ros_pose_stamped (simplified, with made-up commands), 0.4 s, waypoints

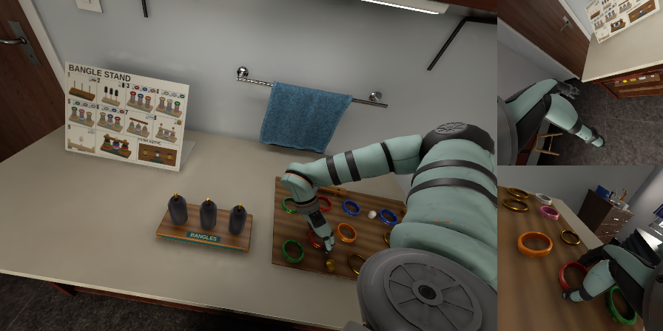R 251 -445 22, -9 -30 -95, -98 21 3, 52, tips 12 8 105, 18 72 105, 4 73 105. L 337 400 306, 0 0 -100, -100 0 0, 81, tips 13 10 103, 18 -89 104, 3 -90 105. Base. Head -37 31. Camera 187 -53 521, 55 -51 -66, -58 -80 14
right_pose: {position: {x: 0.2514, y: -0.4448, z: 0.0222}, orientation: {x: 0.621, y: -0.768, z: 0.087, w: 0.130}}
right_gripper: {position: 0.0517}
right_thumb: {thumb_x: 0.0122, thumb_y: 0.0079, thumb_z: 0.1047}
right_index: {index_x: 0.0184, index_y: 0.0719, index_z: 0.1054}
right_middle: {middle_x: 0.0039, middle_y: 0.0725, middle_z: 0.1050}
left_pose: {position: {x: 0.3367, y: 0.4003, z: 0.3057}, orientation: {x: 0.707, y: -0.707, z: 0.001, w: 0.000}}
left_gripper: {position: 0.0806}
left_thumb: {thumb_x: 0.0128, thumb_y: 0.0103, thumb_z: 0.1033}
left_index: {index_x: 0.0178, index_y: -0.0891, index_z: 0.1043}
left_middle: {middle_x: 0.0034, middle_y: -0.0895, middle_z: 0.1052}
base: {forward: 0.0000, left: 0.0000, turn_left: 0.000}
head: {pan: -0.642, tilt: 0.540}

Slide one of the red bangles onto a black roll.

right_pose: {position: {x: 0.2670, y: -0.4286, z: 0.0601}, orientation: {x: 0.621, y: -0.768, z: 0.089, w: 0.128}}
right_gripper: {position: 0.0366}
right_thumb: {thumb_x: 0.0141, thumb_y: 0.0261, thumb_z: 0.1027}
right_index: {index_x: 0.0177, index_y: 0.0563, index_z: 0.1042}
right_middle: {middle_x: 0.0031, middle_y: 0.0662, middle_z: 0.1050}
left_pose: {position: {x: 0.3367, y: 0.3995, z: 0.3061}, orientation: {x: 0.707, y: -0.707, z: 0.000, w: 0.000}}
base: {forward: 0.0000, left: 0.0001, turn_left: 0.000}
head: {pan: -0.640, tilt: 0.541}
